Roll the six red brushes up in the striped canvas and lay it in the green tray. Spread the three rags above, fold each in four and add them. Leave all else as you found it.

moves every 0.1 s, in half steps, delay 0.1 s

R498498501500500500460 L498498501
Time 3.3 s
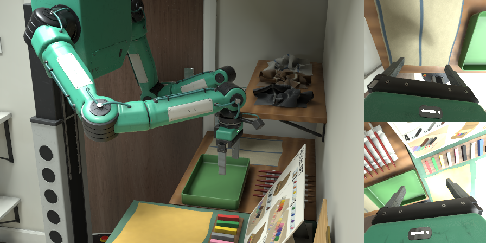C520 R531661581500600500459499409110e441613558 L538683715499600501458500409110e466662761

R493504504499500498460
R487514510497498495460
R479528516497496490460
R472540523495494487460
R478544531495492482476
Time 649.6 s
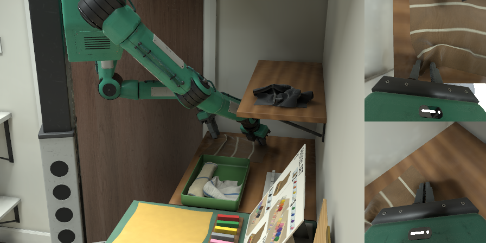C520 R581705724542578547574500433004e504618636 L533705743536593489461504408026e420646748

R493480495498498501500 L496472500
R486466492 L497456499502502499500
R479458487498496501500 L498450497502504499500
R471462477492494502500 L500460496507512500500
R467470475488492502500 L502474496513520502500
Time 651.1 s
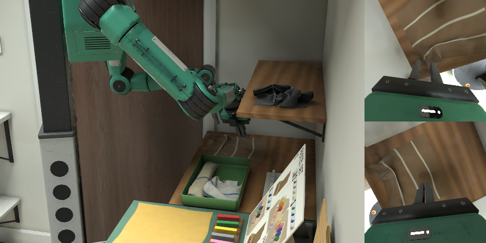C520 R554687703530592526587485453004e508615603 L537686742527596504424524440026e433643761

R463484471487492501500 L505484497513520502500
R474486478489494501500 L503488498510514501500
R485492490 L502494499505508501500
hold
L497498499
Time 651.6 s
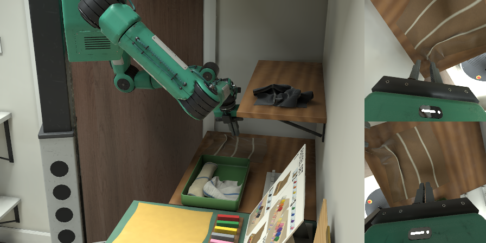C520 R549684698528594521589483458004e508614599 L539684741526596508417526451026e437642763

hold
Le502502487
L499498498e499506473
Le497506467
hold
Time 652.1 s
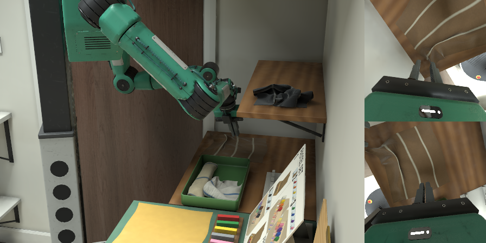C520 R549684698528594521589483458004e508614599 L539684741526596508417526451026e436643759

hold
R497498499
L498498501
hold
hold
hold
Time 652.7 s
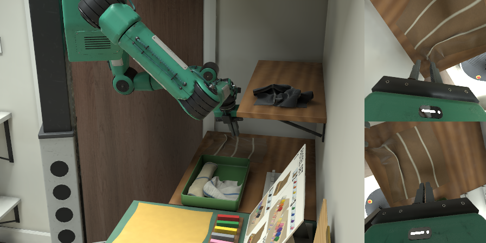C520 R549684698528594521589483458004e508614599 L539684741526596508417526451026e435643758

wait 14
R496508500499498503500 L494508501501500502494
R494520501499496505500 L489522504503498501500
R491534500497492511500 L483536507505498501494
R488544500496490514500 L480544509508500502500
R487550501496490514500 L478548510508500502495
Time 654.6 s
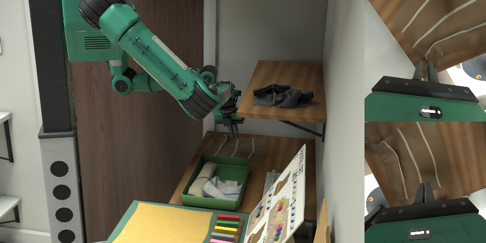C520 R548690698522596520592487462004e508615602 L537689742524596511417527451014e433644759

R487548501496490514500 L478548510506498503500
R489538501497494511500 L483540507505498501500
R494526501499496505500 L489530504504500502500
R495520499 L491522505
R496516498 L495516503
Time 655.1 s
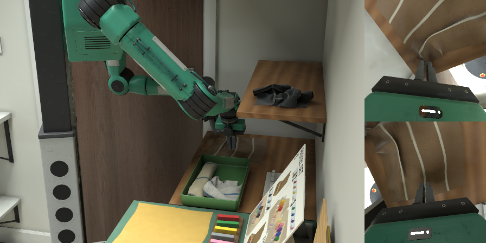C520 R546700698512598519595495468004e507617606 L532700745522596516417527452008e431644759

R497514499 L497516502500500500503
R498512501 L496516500500500500503
R498514501 L496516500501500497503
R499514498 L496516500501500497503
R499510498 L495512503500500500503
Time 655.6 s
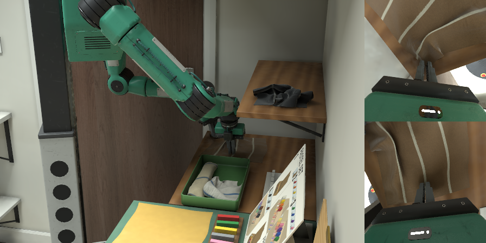C520 R545705699512598519595495468004e506618608 L532705745523596516417528452008e430644759

R499506498 L497508502500500500503
L497504499500500500497
R497500499 L497504499
hold
hold
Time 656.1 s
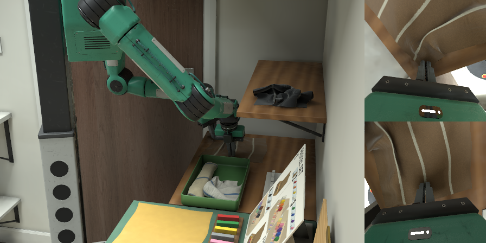C520 R545706698512598519595495468004e505618608 L531707745522596516417527452004e430644759

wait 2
L498502504
L495502507
L494502513
L493502516
L491502517
L490502519
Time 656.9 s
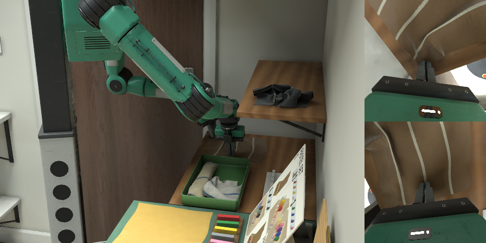C520 R545706698512598519595495468004e505618608 L530706748522596516417527452004e428644761

L490502519e495500503
L492502518
L492502514
L493502511
R500500500 L494502506
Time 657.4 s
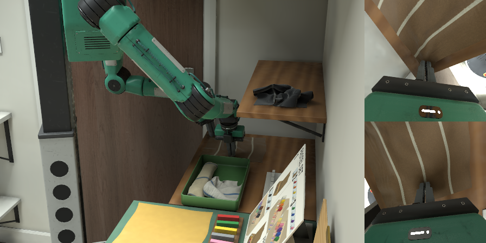C520 R545706698512598519595495468004e505618608 L529706752523596516417528452004e426644762

hold
hold
R499490498e509492500 L497492499
R496480498500498500500 L499480498
R496468498 L504464495
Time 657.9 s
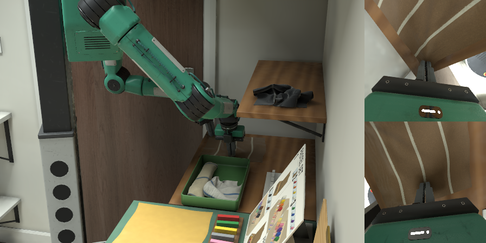C520 R545705698512598519595495468004e506617607 L528706752522596516417527452004e426644763

R493462495500498500500 L508452491500502500500
R492460493498496501500 L514450485504510502500
R492468491498496501500 L521456484507516505500
R493472492498496501500 L528458484508520507500
R491476492497496502500 L529462481508522507500
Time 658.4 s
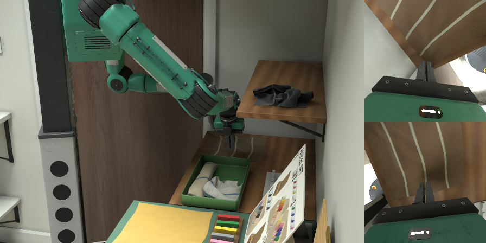C520 R544696697511598518596495471004e508614603 L533695749521596517413527460004e433643764

R491476492497496502500 L529462481508522507500
R491476492497496499500 L527464482507520505500
R492480493497496499500 L523468484506516503500
R493486495498496501500 L516478488505512504500
R496492498 L508488493
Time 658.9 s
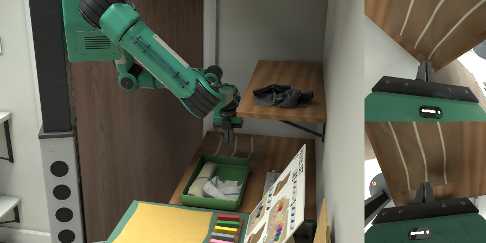C520 R542691695509598516597495475004e510612600 L540686745520596520406524477004e443641765

L501494497500502500500
hold
hold
hold
hold
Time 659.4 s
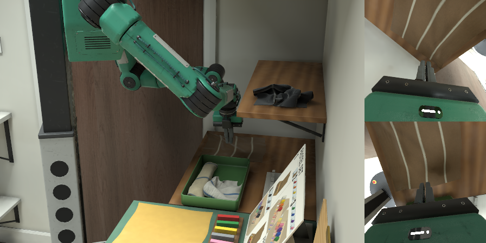C520 R542690695509598516597495475004e510612600 L541685745520596520405524479004e443641765

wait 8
Le502502492
L500498500e497508474
Le492512458
Le491510457
hold
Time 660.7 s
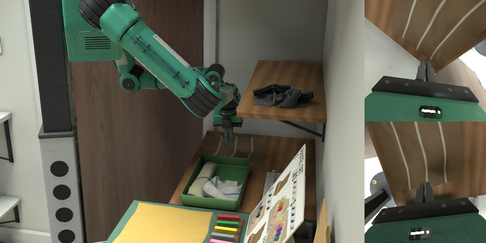C520 R542690695509598516597495475004e510612600 L541685745520596520405524479004e441643758

hold
hold
R498500501500500500540 L503504501501506502540
R499504498500500500540 L508508498503512505540
R501508497501500502538 L514514497503516510540
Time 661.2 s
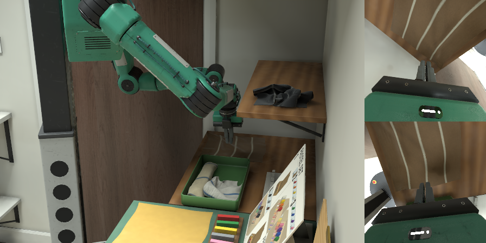C520 R542691695509598516597495475022e510612600 L541686745519596520404523482016e443642758

R501512497 L519520496502520512524
R502512499501500502500 L523522496502524512500
R501512497500500504500 L520520495502524512500
R501512497 L520520495504524511500
R501512497501500502500 L520520495504524511500
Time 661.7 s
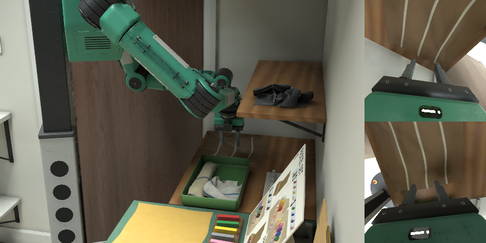C520 R543694694506598516597498475050e509613601 L547691744512597520401512502051e452639759

R501512497501498502500 L520522495502524512500
R501512497 L521520497502524512500
R501510497501500502500 L519516496503520510500
R499506498 L512510498501514506500
L503504498
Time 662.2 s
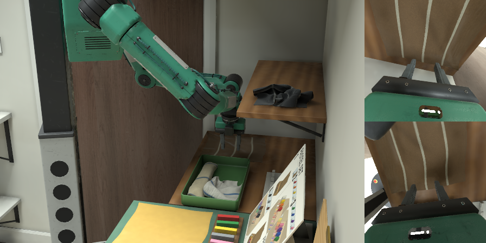C520 R544697694504598517597500476050e508614602 L553697743506598521402501522051e461636759

R497500499 L500500500500502500500
hold
hold
Le503500489
Le498506476
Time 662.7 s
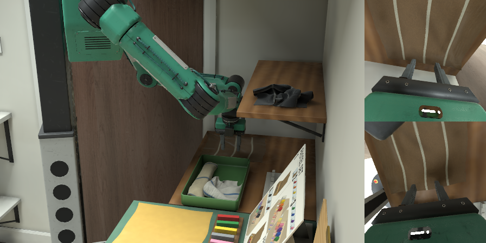C520 R544698694504598517597500476050e508614602 L553698743506598521403501524051e462636758

Le495508464
Le494508462
hold
hold
hold
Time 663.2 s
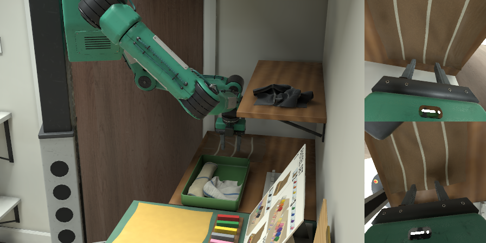C520 R544698694504598517597500476050e508614602 L553698743506598520403501524051e460638752

hold
hold
hold
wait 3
R498504501 L498504501
R498512501 L500512500
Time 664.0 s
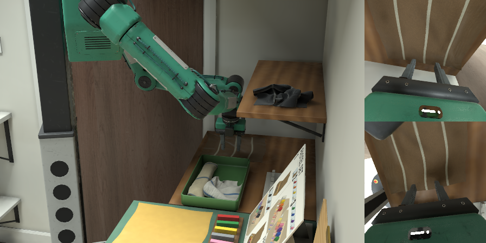C520 R544698694504598517597500476050e508614602 L553698743506598521403501524051e460637752

R499520498 L503522501
R499524498 L504528500
R500524500 L503528501
R498520501500500500500 L500522500500500500500
R497514499 L498516501
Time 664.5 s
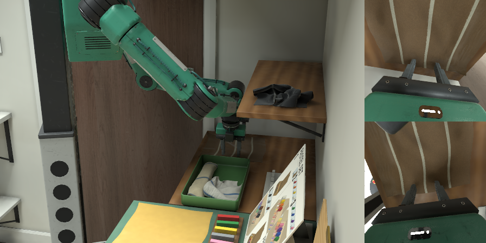C520 R544704694504598517597500476050e507616605 L554705743505598521403500524051e461637751

R497510499 L499512498
R497508499 L497508499
R497506499 L497504499
hold
hold
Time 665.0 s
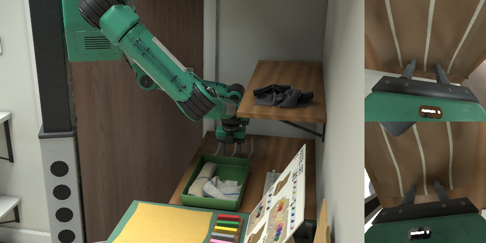C520 R544706694504598517597500476050e506617605 L554707743505598521403500524051e462637751

R499504498500500500497 L500502500500500500497
hold
R497504499500500500497 L497500499500500500497
hold
R497504499498500501497 L500500500500500500497
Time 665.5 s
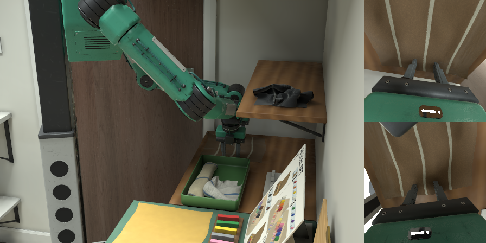C520 R544706694504598517597500476044e506617605 L554707743505598521403500524045e462637751

hold
R497504499500500500497 L500500500499500498497
hold
R497504499500500500497 L498500501500500500497
hold
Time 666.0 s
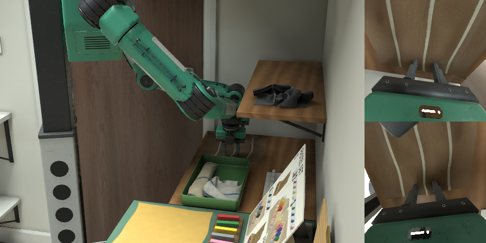C520 R544706694504598517597500476036e506617606 L554707743505598520403500524036e462637751

R497504499500500500497 L498500501500500500497
hold
R497504499501500502497 L500500500501500497497
Re505496504
R497504499500500500497 L497500499500500500497
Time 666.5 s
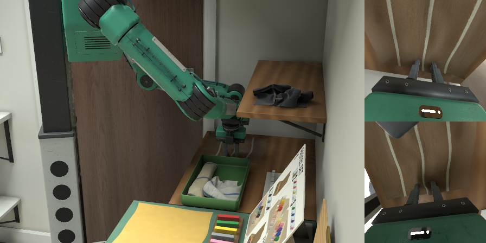C520 R544706694504598517597500476031e507616606 L554707743506598521403501524030e462637751

hold
R497504499500500500497 L500500500500500500497
hold
R496504498500500500497 L500500500500500500497
hold
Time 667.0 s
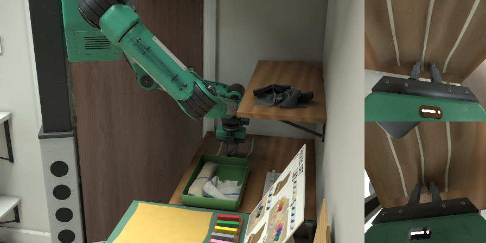C520 R544706694504598517597500476023e507616606 L554707743505598521403500524022e462636751

R497504499500500500497 L497500499499500498497
hold
R497504499500500500497 L498500501500500500497
hold
R497504499501500502497 L500500500500500500497
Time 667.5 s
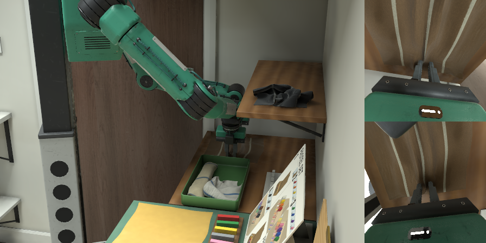C520 R544706694505598517597500476018e507616606 L554707743505598520403500524016e462637751

hold
R496504498498500501497 L498500501500500500497
hold
R497504499500500500497 L498500501500500500497
hold
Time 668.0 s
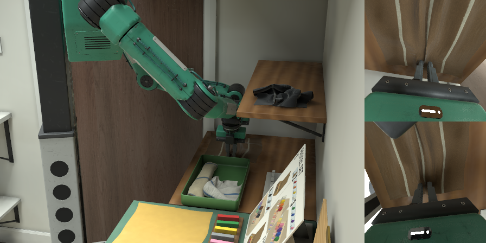C520 R544706694504598517597500476011e507616606 L554707743505598520403500524010e462637751

R495504499500500500497
hold
R495504499500502500497
hold
hold
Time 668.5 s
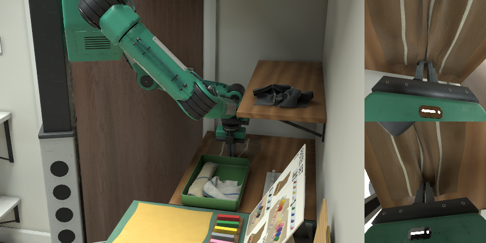C520 R544706694505598517597500475004e507616605 L554707743505598520403500524010e462637751

hold
hold
R497504499498500501507
hold
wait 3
R496504498500498500504 L497500499502500499497
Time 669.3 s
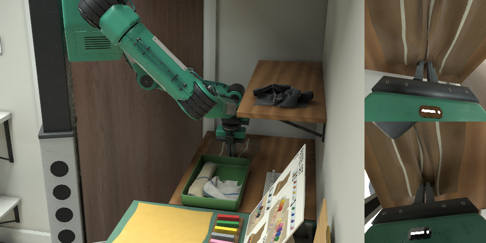C520 R544706694504599517597500475005e507616606 L554707743505598520403500524010e462637751

hold
L500500500500500500500
hold
L498500501500500500497
L498500501500500500504
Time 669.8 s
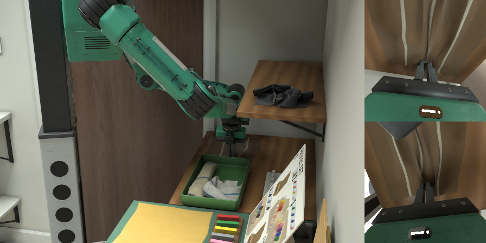C520 R544706694504598517597500476004e507616606 L554707743505598521403500524008e462637751

L498502501500500500504
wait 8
R496494498500502500500 L497492499501500497500
R497484495501502497500 L498482497500500496500
R496470493499502494500 L497468495499502494504
R498458492497502490500 L496460493498502492504
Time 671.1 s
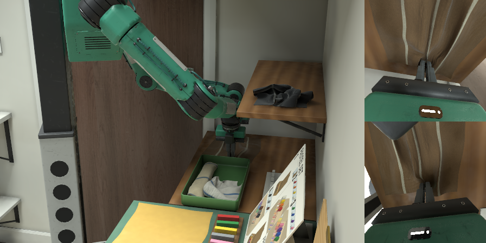C520 R544704693506598517597498475004e507616603 L554705743507598520403502524002e460638752

R496452493497502490500 L498454492497502490504
R498452492497500490500 L498454492497502490500
R498454492498500492500 L500454491498502492500e487506498
R500456491498502492500 L501454490500502491500
R501456490497502490500 L501454490499502489500
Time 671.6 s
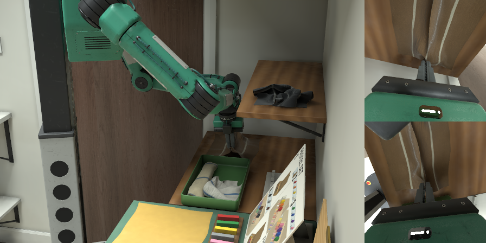C520 R544692691514598514596490474004e509612597 L554693740516597518404511526002e455639753

R502454492498502488500 L501456490499502489500
R502454492498502488500e511482487 L504454491496502489500
R503456489496502489504 L506454490496504489500
R505456488496502489500 L506454490498504488500
R506456490498502488500 L506456490498502488500
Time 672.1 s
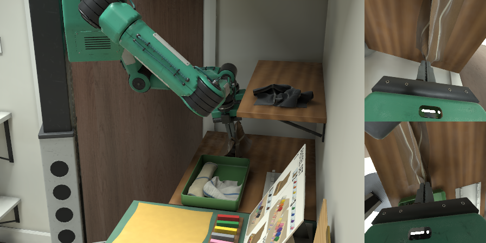C520 R545681689525596511594479473002e511608593 L556681738526596515406521528002e453640754

R512456489497504486500 L512458489496502484500
R518460487495504482500 L519460489495504480500
R527470487493504476500 L530470488495506475500
R534482487493504472500 L536480486494506473500
R531490489493504476500 L532490488494506478500
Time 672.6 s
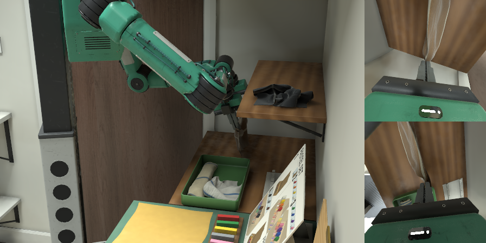C520 R550671685541591507588463471002e512606591 L562672735542590510412538530002e451640755

R523494492495504482500 L525494491495504482500
R511496496499502489500 L513496495
hold
hold
hold
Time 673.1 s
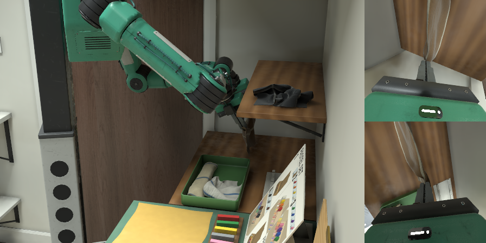C520 R555670684551586503583452470002e512606592 L566671733551586506417547531002e451640756

hold
hold
hold
hold
hold
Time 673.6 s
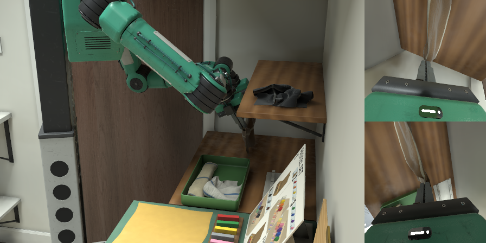C520 R555671684551586504583453470002e512606592 L566671733551586506417547531002e451640756

hold
hold
hold
hold
hold
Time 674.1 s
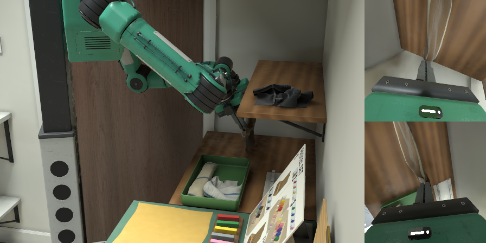C520 R554671684551586504583453470002e512606592 L566671733551586506417547531002e451640756

hold
hold
hold
hold
hold
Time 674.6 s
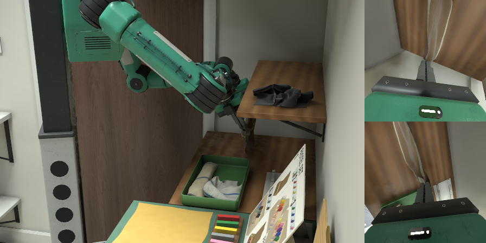C520 R554671684551586504583453470002e512606592 L566671733551586506417547531002e451640756

hold
hold
hold
hold
hold
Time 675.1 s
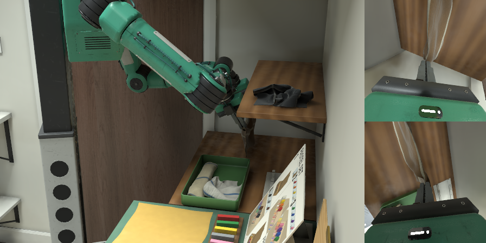C520 R554671684551586504583453470002e512606592 L566671733551586506417547531002e451640756

hold
hold
hold
hold
hold
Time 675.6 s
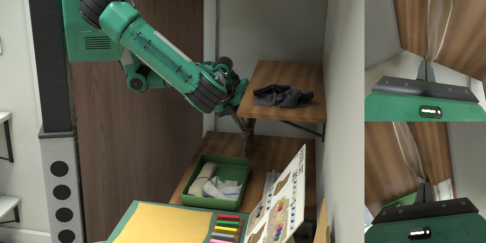C520 R554671684551586504583453470002e512606592 L566671733551586506417547531002e451640756

hold
hold
hold
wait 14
R494506501 L495506503
R490514503499500503500 L491514505
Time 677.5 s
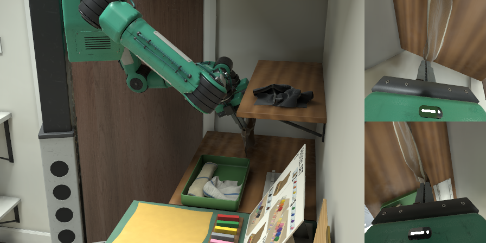C520 R554671684551586504583453470002e512606592 L566672733551586506417547531002e450641756

R481522506 L481522506501500502500e486504496
R473526509500500504500 L473526509502498503500
R466526508 L466526508502498503500
R463522507502498503500e494510506 L464522509502500503500
R464522509502498503500 L464522509500500504500
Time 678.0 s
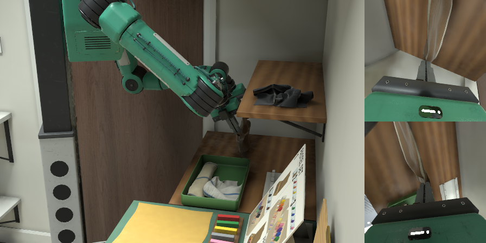C520 R547678686548588504585455471002e510610594 L559678735549587508416545531002e444642757

R464524509500500504500 L467524510500498504500
R464524509500500504500 L466524508
R466524508 L466524508502500503500
R467524507501500502500 L466524508
R465526506502500503500 L467526507501500502500
